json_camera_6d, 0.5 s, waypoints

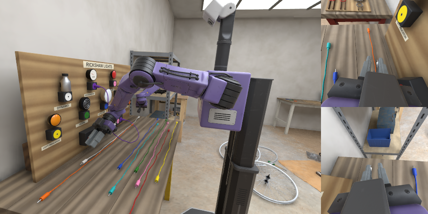R -169 18 1407, -8 45 89, 100 5 6, 22. L -315 165 702, -42 75 -51, -86 -15 48, 22. Base. Camera 435, 6 -97 -22
{"right": {"position": [-0.169, 0.018, 1.407], "rotation": [0.015, -0.891, 0.454, 0.997, 0.048, 0.062], "gripper": 0.022}, "left": {"position": [-0.315, 0.165, 0.702], "rotation": [-0.282, -0.646, -0.709, -0.862, -0.155, 0.483], "gripper": 0.022}, "base": [0.000, 0.000, 0.000]}

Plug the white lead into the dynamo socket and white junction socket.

{"right": {"position": [-0.201, 0.040, 1.429], "rotation": [0.054, -0.888, 0.456, 0.998, 0.062, 0.003], "gripper": 0.022}, "left": {"position": [-0.347, 0.194, 0.713], "rotation": [-0.256, -0.636, -0.728, -0.885, -0.149, 0.442], "gripper": 0.022}, "base": [0.000, 0.000, 0.000]}
